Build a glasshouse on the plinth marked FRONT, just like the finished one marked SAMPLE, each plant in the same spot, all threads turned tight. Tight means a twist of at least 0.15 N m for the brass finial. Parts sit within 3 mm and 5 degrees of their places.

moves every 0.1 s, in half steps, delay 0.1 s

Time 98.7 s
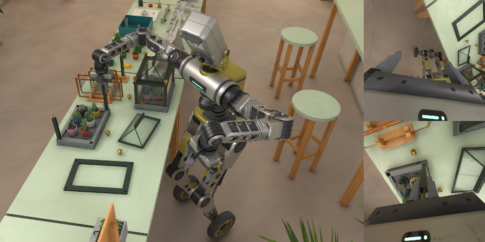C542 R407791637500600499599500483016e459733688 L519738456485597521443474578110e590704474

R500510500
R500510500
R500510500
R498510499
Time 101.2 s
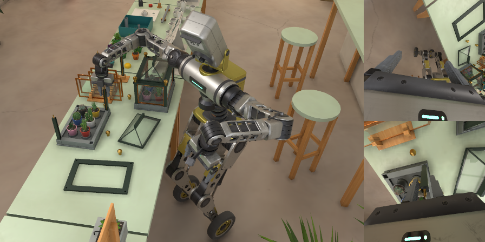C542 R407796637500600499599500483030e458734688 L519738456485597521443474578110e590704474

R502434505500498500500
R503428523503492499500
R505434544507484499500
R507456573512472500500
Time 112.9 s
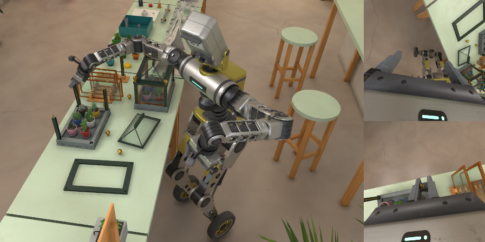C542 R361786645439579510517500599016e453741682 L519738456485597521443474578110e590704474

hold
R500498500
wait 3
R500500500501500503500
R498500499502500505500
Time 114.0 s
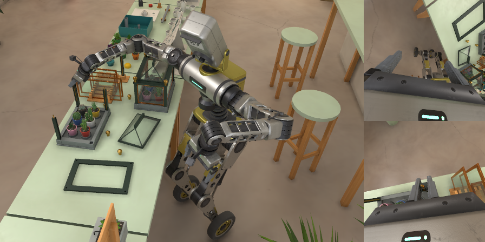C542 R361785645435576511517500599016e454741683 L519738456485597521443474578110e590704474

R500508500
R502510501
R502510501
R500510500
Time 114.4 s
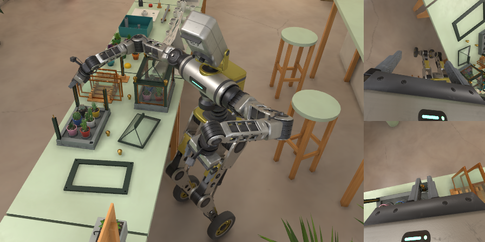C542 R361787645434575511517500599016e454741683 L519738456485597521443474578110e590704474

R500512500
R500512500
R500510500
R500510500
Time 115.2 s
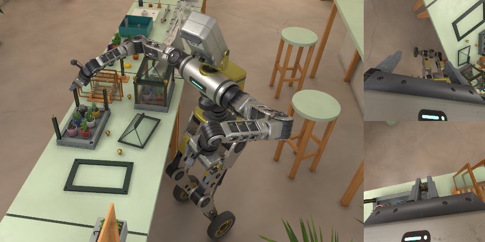C542 R361792645435575511517500599016e453742682 L519738456485597521443474578110e590704474

R500510500
R500510500
R500510500
hold
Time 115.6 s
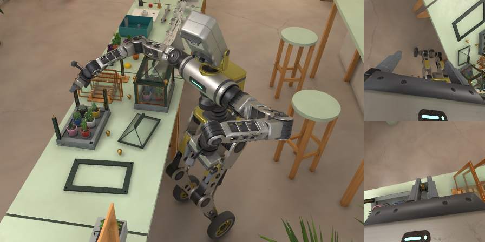C542 R361794645435575511517500599016e453743682 L519738456485597521443474578110e590704474

R500502500
hold
hold
R500502500500500500514
hold
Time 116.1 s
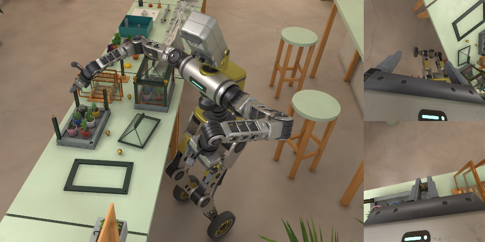C542 R361795645435575511517500599016e453743682 L519738456485597521443474578110e590704474

hold
R500500500
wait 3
Re497492498
hold
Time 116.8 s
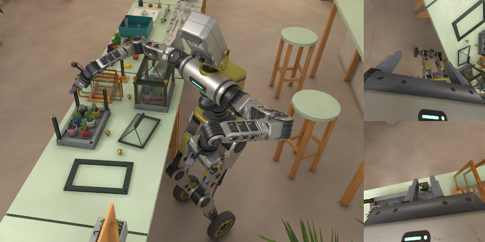C542 R361795645435575511517500599030e453743682 L519738456485597521443474578110e590704474

Re497484501
hold
Re497486501
hold
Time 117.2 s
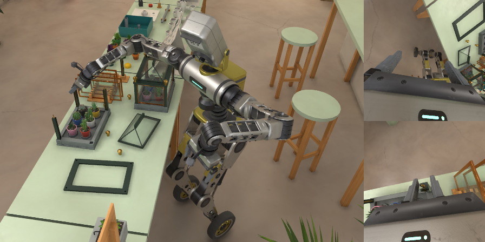C542 R361795645435575511517500599030e453740682 L519738456485597521443474578110e591704474

Re496488500
hold
Re496490500
hold
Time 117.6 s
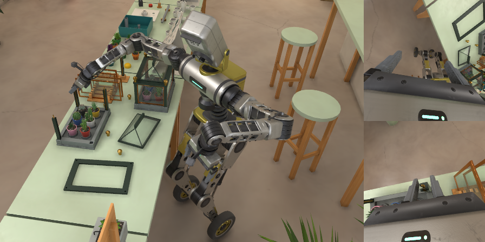C542 R361795645435575511517500599030e452738682 L519738456485597521443474578110e591704474

Re498488499 Le500502500
hold
hold
hold
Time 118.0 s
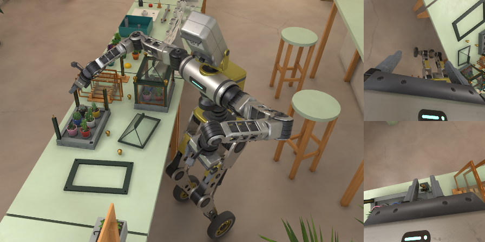C542 R360795645434575511517500599030e452736681 L519738456485597521443474578110e590705474

hold
R507494499
R513482498
R518460496
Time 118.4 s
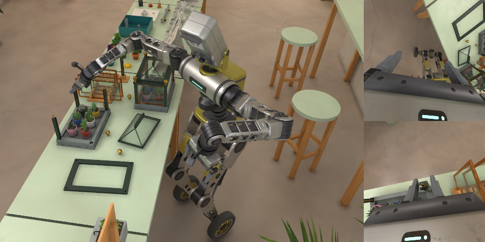C542 R362794645435575511517500599030e452736682 L519738456485597521443474578110e590705474

R522440498
R524420502
R524414511499500497500
R528428532500500496500
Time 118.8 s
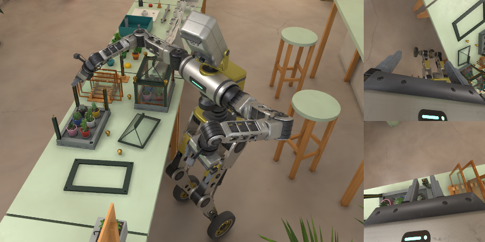C542 R366779645434575511517500599030e456734686 L519738456485597521443474578110e590705474

R539450554499498493500
R551476577498500492500
R563496593497500489500
R569506598498500487500e584502547
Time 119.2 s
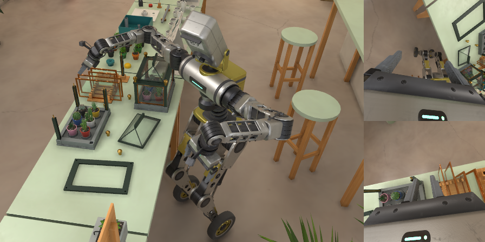C542 R376771658439578510516500599030e466733693 L519738456485597521443474578110e590705474

R570506599498500487500e586506539
R570508599498500487500e586510530
R570508599498498487500
R570508599498498487500
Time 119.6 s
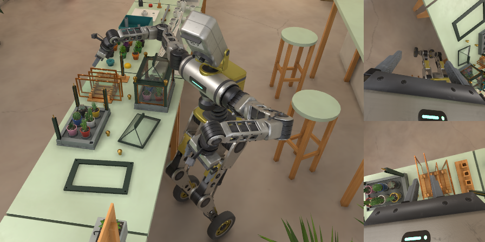C542 R392772680446584509516500599030e485734702 L519738456485597521443474578110e590705474

R571506602498500487500e574504512
R572506600498500487500e565508507
R570508599498500487500e560502504
R570510599500500488500e550502501
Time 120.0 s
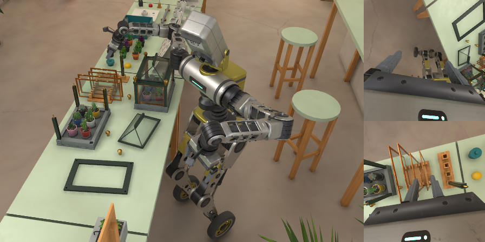C542 R407773702454588506515501599030e502735705 L519738456485597521443474578110e591704474

R570512597500500488500e547504499
R560518582499500490500e533506498
R549522564500500491500
R529522542501500494500
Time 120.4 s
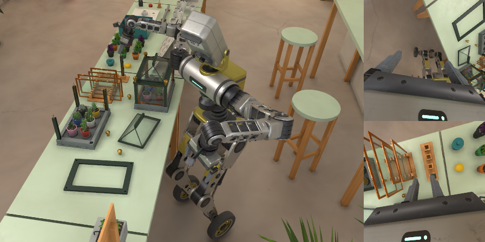C542 R422777722461592505515500599030e513736705 L519738456485597521443474578110e591704474

R515520522
R507510508
hold
R500500500
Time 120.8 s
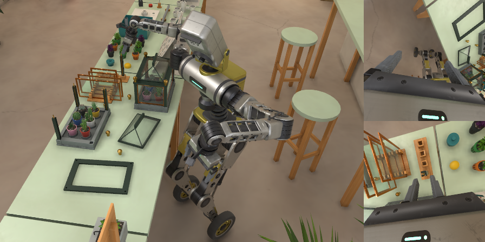C542 R425780726463593506515500599030e515736704 L519738456485597521443474578110e591704474

hold
R500500500498500499500
R500500500
hold
hold
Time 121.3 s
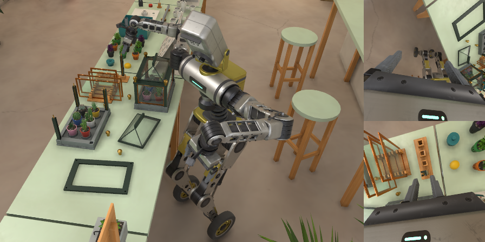C542 R425780726463593505515500599030e515736704 L519738456485597521443474578110e591704474

R496508500
R489520499
R482540499
R477554501
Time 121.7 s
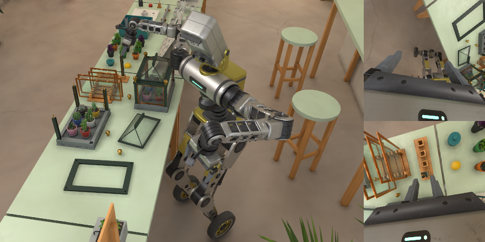C542 R423783726463593505515500599030e514737705 L519738456485597521443474578110e591704474

R477556501e479520500
R480550503502502501500e482520499
R487534502e487514499
R493518501500500500500
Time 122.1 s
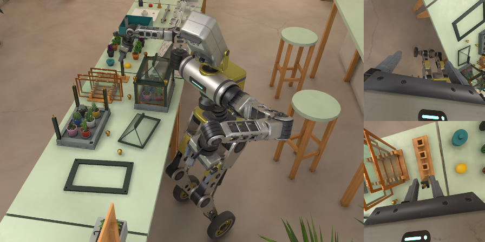C542 R419794726463593506516500599030e509740705 L519738456485597521443474578110e590705474

R497508501
hold
hold
R500500500500500500470
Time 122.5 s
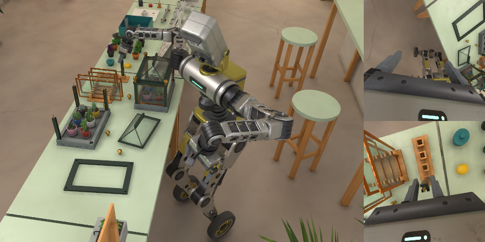C542 R418796726463593506515500599030e508741705 L519738456485597521443474578110e591704474

hold
hold
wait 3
R501492498
R501480498
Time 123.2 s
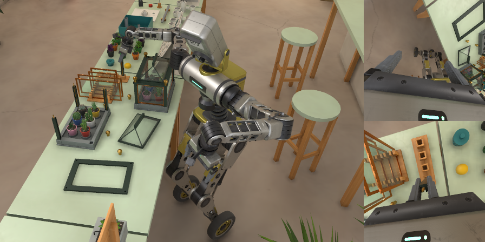C542 R418796727463593506515500599016e508741705 L519738456485597521443474578110e591704474

R500464500
R499448497
R495432488500496500500
R491424474500490500500e490484501
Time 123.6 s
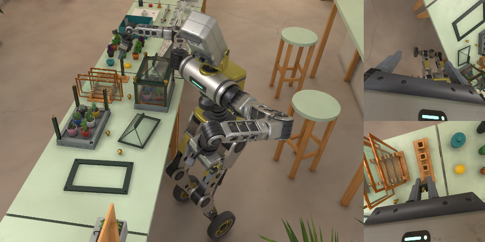C542 R418789726463593506515500599016e508738705 L519738456485597521443474578110e591704474

R486420455500480500500e486486501
R482418439500474500500e481484501
R480418425500468500500
R478418417500464500500
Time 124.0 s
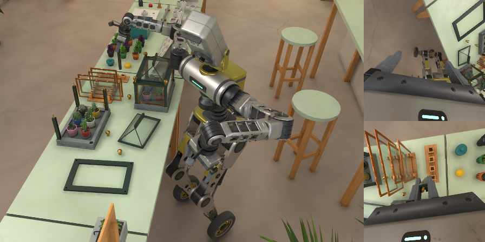C542 R415771717463593501502500600016e506735705 L519738456485597521443474578110e591705474

R478428409500462500500
R478440400500458500500
R479456391500454500500e451496493
R480468385498450499500e448504491
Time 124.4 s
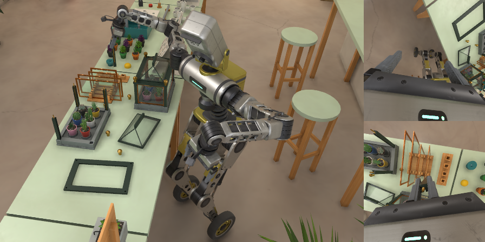C542 R411755697464593490473499596016e498730704 L519738456485597521443474578110e590704474

R482472382498448499500e441504487
R485474379499446502500e438500483
R490476379499446502500
R493476379498444499500
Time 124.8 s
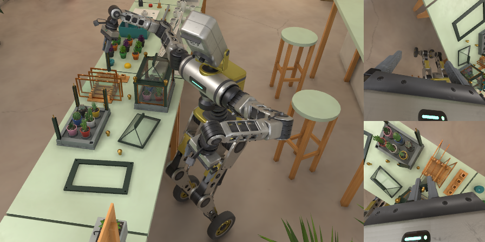C542 R407749671471593477438500579016e485731702 L519738456485597521443474578110e590705474

R494476380498442499500
R496480381500442500500
R498490382500440500500
R500502385500438500500
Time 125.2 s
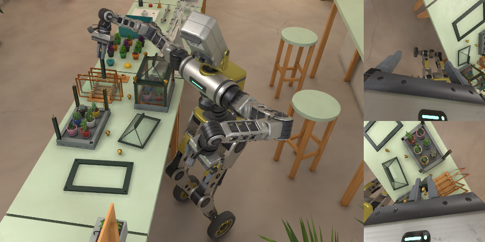C542 R405744645483593467411500545016e468730694 L519738456485597521443474578110e590705474

R501520388500438500500
R502536391498438499500
R504550392498436499500e447508440
R503556396499434502500e445510435
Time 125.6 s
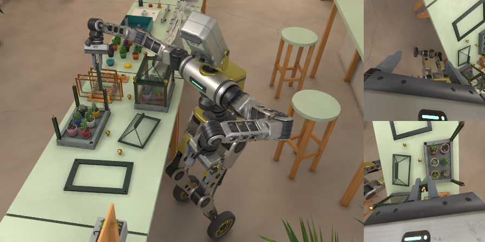C542 R406748620501593463400501499016e452732682 L519738456485597521443474578110e590705474

R501558400499430502500e445514426
R498562402500428500500e446514412
R492562404500424500500
R490564407499422502500
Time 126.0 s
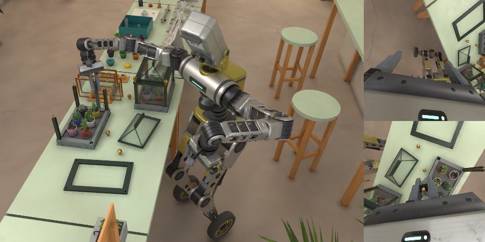C542 R406761597520593468415501448016e440734665 L519738456485597521443474578110e591705474

R486568412499422502500
R480570418499424502500
R478568433500434500500
R479560451500450500500
